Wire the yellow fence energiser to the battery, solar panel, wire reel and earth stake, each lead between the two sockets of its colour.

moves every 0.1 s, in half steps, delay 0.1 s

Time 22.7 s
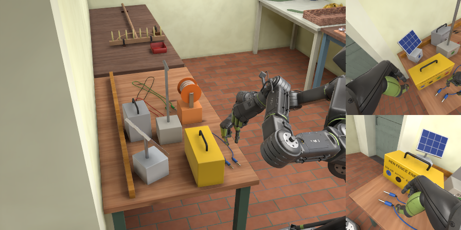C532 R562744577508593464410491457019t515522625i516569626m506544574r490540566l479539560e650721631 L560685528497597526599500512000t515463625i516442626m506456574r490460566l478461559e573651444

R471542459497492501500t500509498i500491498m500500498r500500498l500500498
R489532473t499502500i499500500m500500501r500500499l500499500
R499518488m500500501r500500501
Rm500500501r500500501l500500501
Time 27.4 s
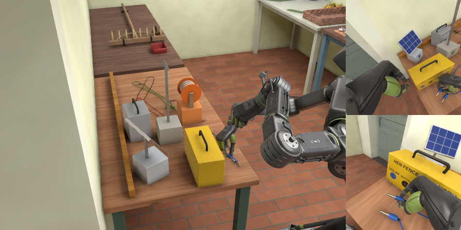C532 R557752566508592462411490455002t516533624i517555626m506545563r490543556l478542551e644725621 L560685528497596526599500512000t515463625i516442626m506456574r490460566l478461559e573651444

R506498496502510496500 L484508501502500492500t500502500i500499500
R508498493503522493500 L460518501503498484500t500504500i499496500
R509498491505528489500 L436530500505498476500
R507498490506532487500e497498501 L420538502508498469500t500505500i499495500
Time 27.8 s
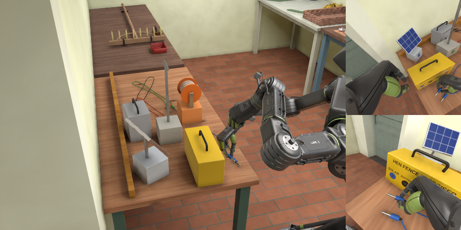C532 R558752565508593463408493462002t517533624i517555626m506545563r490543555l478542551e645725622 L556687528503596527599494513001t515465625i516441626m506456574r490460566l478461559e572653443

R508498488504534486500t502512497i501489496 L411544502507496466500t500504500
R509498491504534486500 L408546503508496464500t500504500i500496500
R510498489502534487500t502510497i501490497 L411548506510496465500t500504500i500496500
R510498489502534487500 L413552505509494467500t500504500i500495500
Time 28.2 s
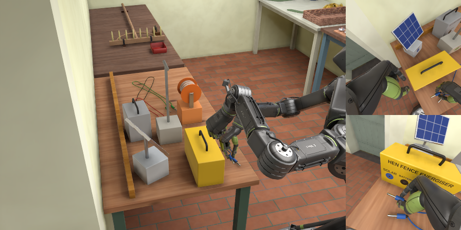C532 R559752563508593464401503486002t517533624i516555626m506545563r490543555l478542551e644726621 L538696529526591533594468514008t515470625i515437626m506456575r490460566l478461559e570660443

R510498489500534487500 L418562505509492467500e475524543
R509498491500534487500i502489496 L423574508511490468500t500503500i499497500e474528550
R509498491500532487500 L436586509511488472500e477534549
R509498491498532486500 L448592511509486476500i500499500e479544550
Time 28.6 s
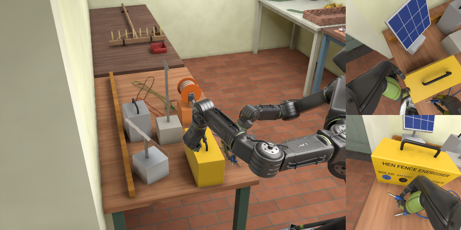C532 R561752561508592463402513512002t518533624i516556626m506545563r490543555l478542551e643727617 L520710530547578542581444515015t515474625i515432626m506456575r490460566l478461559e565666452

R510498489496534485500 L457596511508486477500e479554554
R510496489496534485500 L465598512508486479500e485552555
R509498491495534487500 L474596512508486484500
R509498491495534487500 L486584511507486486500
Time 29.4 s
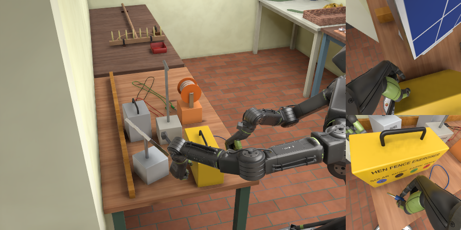C532 R564752556505588453425534556002t518533624i516555626m506545563r490543555l478542551e638729607 L509744535556560557561423520016t515475625i515432626m506456575r490460566l478461559e560684467

R511500492490532489500e489488499 L502498501500500500500
R509498491490532489500e489488499
R511500492489534490500e489490499
R511500492488534492500e492492503
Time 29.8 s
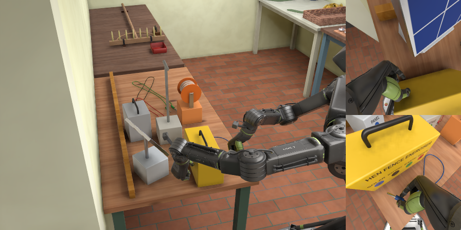C532 R565752554499584446444544570002t518533624i516555626m506545563r490543555l478542551e636727607 L510745535556559558561423520016t515475625i515432626m506456575r490460566l478461559e560684466

R511498492488534492500e494492504
R513498491488532492500e495492502 L504496500
R513498491487532494500e496494503
R511500490487534494500e498496504
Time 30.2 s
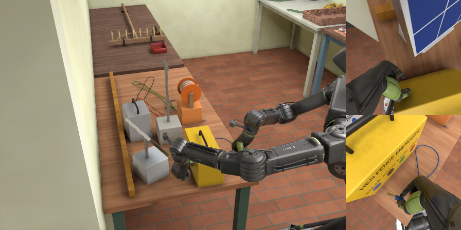C532 R567752551490580440466554577002t518533624i516555626m506545563r490543555l478542551e635725608 L510745535556559558561423520016t515475625i515432626m506456575r490460566l478461559e560684466

R511500490486534496500e499498502
R507500490486532496500t500510497e503506495
R494510490490524498500e500508487
R482514491494514499500
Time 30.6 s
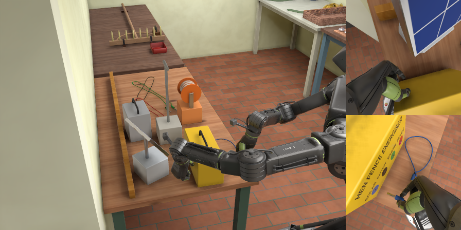C532 R568752549477574437488562578002t517533624i516555626m506545563r490543555l478542551e635726608 L510745535556559558561423520016t515475625i515432626m506456575r490460566l478461559e561684466

R485510495
hold
hold
hold
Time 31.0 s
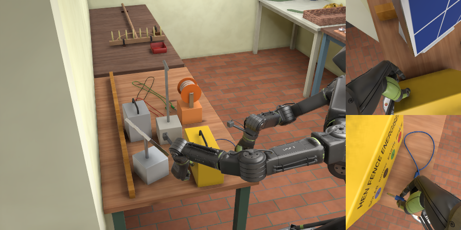C532 R565755547473573437493564576002t517533624i516555626m506545563r490543555l478542551e634726606 L510745535556559558561423520016t515475625i515432626m506456575r490460566l478461559e561684466

hold
hold
L504496502
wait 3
R489492499500496504500
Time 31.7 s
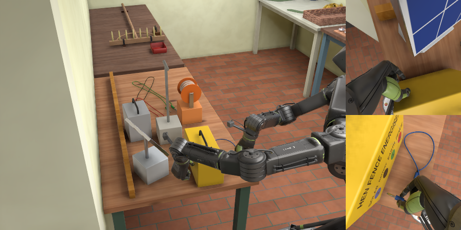C532 R565755548473573437493564576002t517533624i516555626m506545563r490543555l478542551e634726606 L510745535556559558561423520016t515475625i515432626m506456575r490460566l478461559e560684466

R476486495498490508500
R472486493498492508500 L507498503
R476490495499496506500 L510498502
R479494497 L511496501
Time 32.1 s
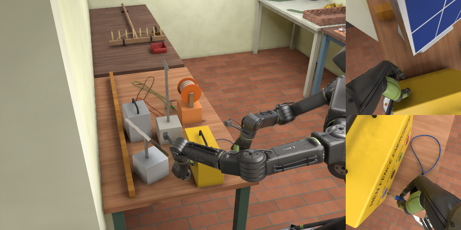C532 R560753546473571435487564576002t517533624i516555626m506545563r490543555l478542551e633725605 L511745536556559558561423520016t515475625i515432626m506456575r490460566l478461559e561684466

R481496498 L509496500
R481496498e484484492 L510496502
R481498498500500500500e481478498 L510498502
R481498498t501511497i502488496e481478498 L512498503
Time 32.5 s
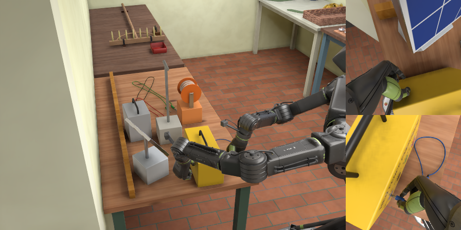C532 R555752546473571435486564575002t516533624i516555626m506545563r490543555l478542551e630722604 L512744535556559558561423520014t516473624i515432626m506456575r490460566l478461559e561684465

R481498498t502513496i502486495e482478496 L512500503t499504500
R479496497t504516495i503485494e484480492 L512500503t498506501
R483500494t503510497i501493497r500500501l500500501e484482492 L512500503t498507501
R492502494t499501500i500498499m500499502r500499503l501499502 L512500503t497509502
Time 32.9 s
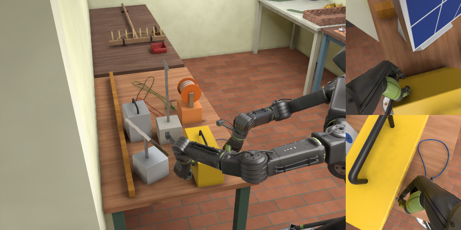C532 R550752546473571435486564575000t516538623i517549624m506545563r490543555l478542551e627718603 L512744536556560558561423520011t517470623i515432626m506456575r490460566l478461559e561683464

Rm500499504r500498504l501498503 Lt497510502
Rt499502499m500499505r500498504l501498503 Lt496512502
R505500498l500499503 Lt497511501
Rm500500502r500500502 Lt496512501
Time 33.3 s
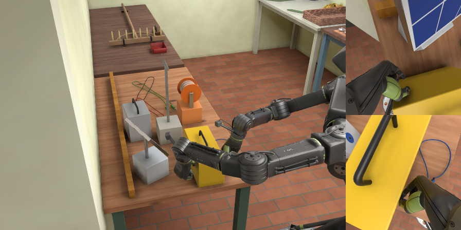C532 R549752545473571435486564575000t516537623i517549624m506544567r490541560l479540554e625716603 L513745535556560558561423520012t516471624i515432626m506456575r490460566l478461559e561684463

R503500499 L501498503t497513501
R502498501t500502500m500500501e494488504 L493498501
Rt500499501i500503501m500500502r500500501l501500501e492482507 L490496502t498512502
Rt499492501i498512501m500500504r500499503l501499502 L493496501
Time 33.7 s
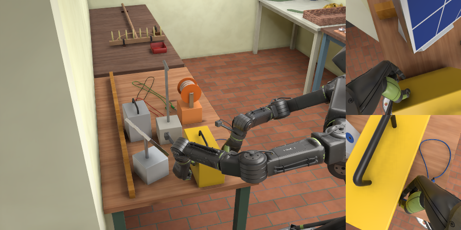C532 R549752545473571435486564575000t516537623i517550624m506544569r490541561l478540556e625716604 L511745535556560558561423520019t514478624i515432626m506456575r490460566l478461559e561684465

Rt499488501i498518501m500500505r500498503l501499503e496488505 L497496501t499505501
R504498502t499488501i498518501m500500502r500499503 Lt500502500
R506488510i499511501m500500502r500500502l500500502e498488513 L502498501t501500500
R511480514498502504500t500497500i500504500e503490521 Lt501498500
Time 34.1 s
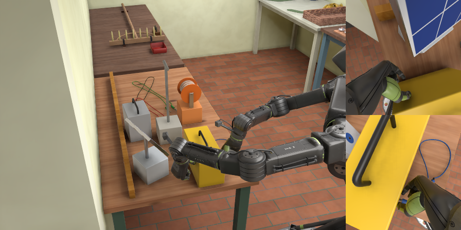C532 R550751545473571435486564575016t515525624i515569625m506544573r490540565l479539559e625713606 L510745535556559558561423520024t513483625i515432626m506456575r490460566l478461559e560684467

R522476519498508510500e518506528 Lt502494499
R536480517498514514500i500499500e532528526 Lt502493499
R535486514497514516500
R527492508498510514500
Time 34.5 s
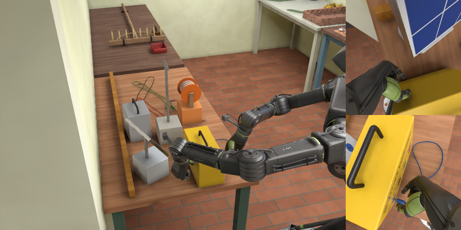C532 R554748549463567436486564575017t515524624i515569625m507544574r490540566l479539559e628715611 L510745535556559557561423520018t515477625i515432626m506456575r490460566l478461559e560684467

R515494505498506508500
Lt500499500
hold
hold
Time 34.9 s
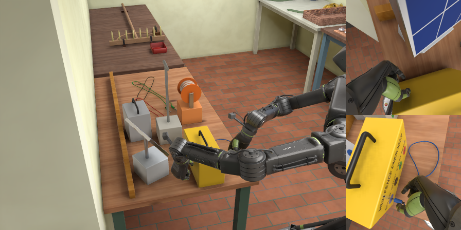C532 R556747550457564437486564575017t515524624i515569625m507544574r490540566l479539559e632718614 L510745535556559558561423520017t515476624i515432626m506456575r490460566l478461559e560684467

R508504497501494494500
R514510493502488486500t501506499i501493498m500500499
R516516490504484482500t500504500i500497500m499500500
R515520487504484482500t501511498i501489497m500500499r500500499l500500499
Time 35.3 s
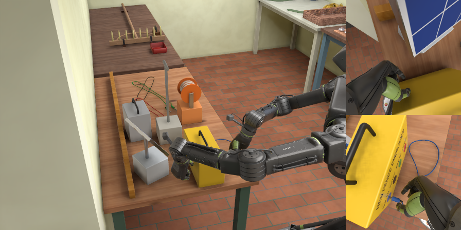C532 R558749549465568435486564575013t515527624i516566625m507544574r490540566l479539559e631717613 L510745535556559557561423520016t515475625i515432626m506456575r490460566l478461559e560684467

R511522485502488487500t499500501i499501501m500500501r500500501l500500501
R509520486t501509498i501491498m500500499r500500499l500500499
R506512492t499496501i499505501m500500501r500500501l500500501
Ri499504501
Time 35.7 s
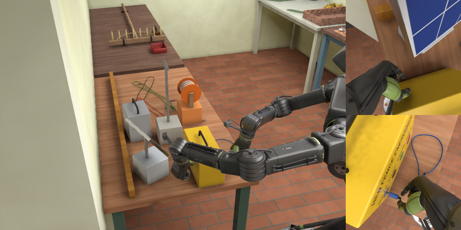C532 R560754546475571434485565575003t516533623i516560624m506543574r490540565l478539559e630717610 L510745535556559558561423520016t515475625i515432626m506456575r490460566l478461559e560684467

Rt499493502
R503500499t499501501i500498501
Rt500505500i501495500
Rt500507500i501494500
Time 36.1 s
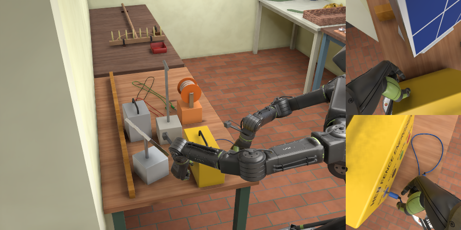C532 R560754545475571434485565575010t515529625i515564626m506544575r490540566l478539560e630718610 L510745535556559558561423520016t515475625i515432626m506456575r490460566l478461559e560684467

Rt500506500i500494500
Rt500506500i500495500
Rt501507499i501494500
Rt501508499i501494500
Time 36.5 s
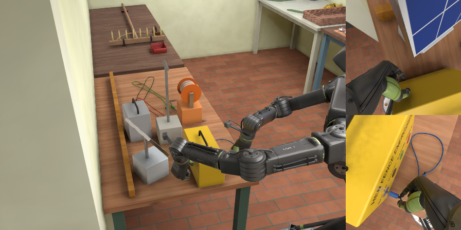C532 R560754545475571434485565575002t514533625i516557626m506544575r490540566l478539560e630718610 L510745535556559558561423520016t515475625i515432626m506456575r490460566l478461559e560684467

Rt501503499i501494499
Rt501508498i501493498m500500499l501500499
Rt503525491i504477490m500500497r500500498l501500498
Rt505538482i507466481r500500497l501500497
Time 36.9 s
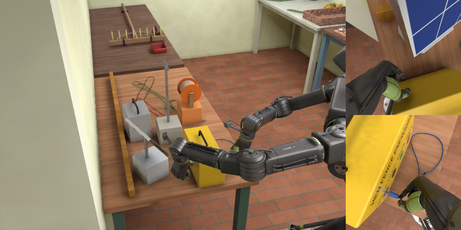C532 R560754545475571434485565575000t514535625i517553626m506544574r490540566l479539560e630718610 L510745535556559558561423520016t515475625i515432626m506456575r490460566l478461559e560684467

Rt506540479i508464477m500500497
Rt507541476i509462474m500500497r500500497l501500497
Rt508541475i509462473m500500497r500500497
Rt506536480i507466478m500500497l500500497 L506496501
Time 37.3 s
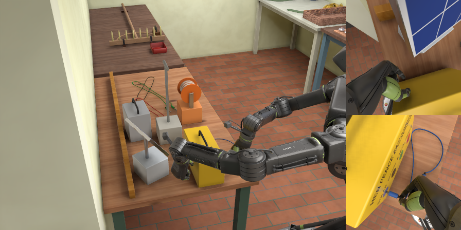C532 R560754545475571434485565575000t514540624i517550625m506544570r490540562l479539556e630718610 L510745535556559558561423520016t515475625i515432626m506456575r490460566l478461559e560684467

R497496501t505529486i506473485m500500497r500500497 L514496502
R494496499t504521491i504480490m500500497l500500498 L519496502
R489496499t504524489i504477488m500500497r500501497l500501498 L516496503
R486496498t505528486i505473485m500500497l500501498 L514498504
